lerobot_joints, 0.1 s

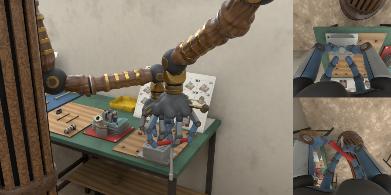R joints 74 90 -147 138 42 -56 -75, 314 -352 238, 0 0 -100, -91 42 0, 103, tips 0 -61 178, 14 -1 178, 0 61 178, -13 0 178. L joints -89 14 60 89 -12 -96 3, 483 -96 102, 0 0 -100, -91 42 0, 40, tips 0 30 179, 30 0 178, 0 -30 179, -29 0 179. Torso joints 663. Base. Camera -438 -1083 807, 61 70 -36, 75 -66 0
{"right_j1.pos": 73.6, "right_j2.pos": 90.5, "right_j3.pos": -146.6, "right_j4.pos": 138.2, "right_j5.pos": 41.8, "right_j6.pos": -55.9, "right_j7.pos": -75.0, "right_grip.pos": 53, "right_thumb_x.pos": 0.0, "right_thumb_y.pos": -61.1, "right_thumb_z.pos": 177.9, "right_index_x.pos": 14.3, "right_index_y.pos": -0.5, "right_index_z.pos": 177.8, "right_middle_x.pos": -0.2, "right_middle_y.pos": 61.4, "right_middle_z.pos": 177.8, "right_ring_x.pos": -13.4, "right_ring_y.pos": -0.3, "right_ring_z.pos": 177.9, "left_j1.pos": -88.9, "left_j2.pos": 14.4, "left_j3.pos": 60.2, "left_j4.pos": 88.8, "left_j5.pos": -12.5, "left_j6.pos": -95.8, "left_j7.pos": 3.2, "left_grip.pos": 21, "left_thumb_x.pos": 0.0, "left_thumb_y.pos": 30.4, "left_thumb_z.pos": 178.9, "left_index_x.pos": 29.9, "left_index_y.pos": 0.1, "left_index_z.pos": 178.3, "left_middle_x.pos": 0.2, "left_middle_y.pos": -29.7, "left_middle_z.pos": 178.7, "left_ring_x.pos": -29.4, "left_ring_y.pos": 0.5, "left_ring_z.pos": 178.6, "t1.pos": 662.7, "forward.pos": 0.0, "left.pos": 0.0, "turn_left.pos": 0.0}

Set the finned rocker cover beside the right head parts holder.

{"right_j1.pos": 73.6, "right_j2.pos": 90.5, "right_j3.pos": -146.5, "right_j4.pos": 138.3, "right_j5.pos": 41.8, "right_j6.pos": -55.9, "right_j7.pos": -75.0, "right_grip.pos": 45, "right_thumb_x.pos": 1.0, "right_thumb_y.pos": -32.2, "right_thumb_z.pos": 169.9, "right_index_x.pos": -21.7, "right_index_y.pos": -0.7, "right_index_z.pos": 149.8, "right_middle_x.pos": 2.6, "right_middle_y.pos": 20.4, "right_middle_z.pos": 163.9, "right_ring_x.pos": 17.7, "right_ring_y.pos": -0.1, "right_ring_z.pos": 154.1, "left_j1.pos": -88.9, "left_j2.pos": 14.4, "left_j3.pos": 60.2, "left_j4.pos": 88.8, "left_j5.pos": -12.5, "left_j6.pos": -95.8, "left_j7.pos": 3.2, "left_grip.pos": 38, "left_thumb_x.pos": 0.0, "left_thumb_y.pos": 53.4, "left_thumb_z.pos": 184.9, "left_index_x.pos": 65.9, "left_index_y.pos": 0.1, "left_index_z.pos": 186.3, "left_middle_x.pos": 0.2, "left_middle_y.pos": -53.7, "left_middle_z.pos": 184.7, "left_ring_x.pos": -62.4, "left_ring_y.pos": 0.5, "left_ring_z.pos": 186.6, "t1.pos": 662.8, "forward.pos": -0.2, "left.pos": 0.0, "turn_left.pos": 0.0}
